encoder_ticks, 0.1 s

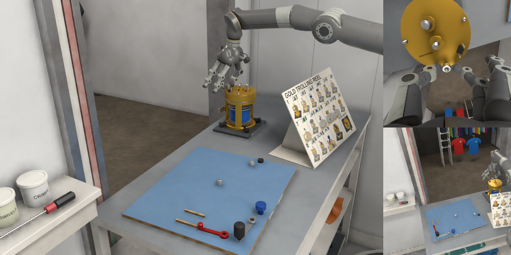R joints 3 72 -13 26 -14 89 -105, 870 -89 1007, 15 -2 -99, 35 94 3, 25, tips 0 -24 175, 30 96 176, 0 24 178, -30 104 173. Torso joints 819. Base. Camera 99 1320 1522, 52 -75 -41, -83 -55 -4
2086,2863,1901,2343,1894,3058,859,25,0,-24,175,30,96,176,0,24,178,-30,104,173,819,0,0,2048

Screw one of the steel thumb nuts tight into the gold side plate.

2086,2860,1910,2349,1885,3051,651,28,0,-26,175,30,96,176,0,25,179,-30,104,173,819,0,0,2048
